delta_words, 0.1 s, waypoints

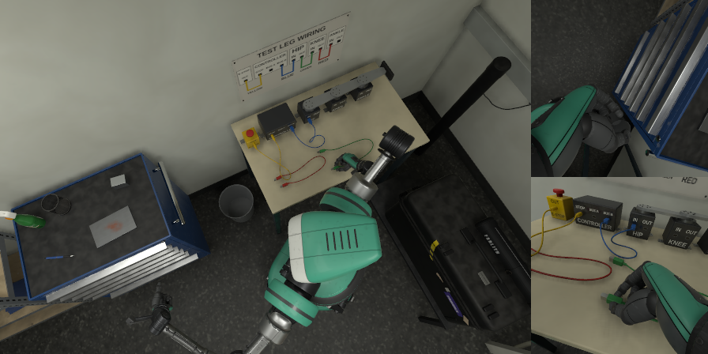R 267 1603 580, -49 87 -9, -36 -11 93, 0, tips 17 35 124, 16 57 125, 7 43 70, -10 40 61, -21 40 55. L -530 1427 -2, -19 45 87, 25 -84 49, 13, tips 15 -27 124, 15 -67 125, 6 -43 74, -10 -40 66, -22 -39 60. Base. Camera 1620, -6 95 32, 100 6 0

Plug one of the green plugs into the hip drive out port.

R left 4 up 44 away 15 tipnear 9 cw 7 tipleft 4 close 1t500512496i502489496m500500495r500500497l500500497 L right 0 open 1t500500500i500500500m500500500r500500500l500500500 B500500500
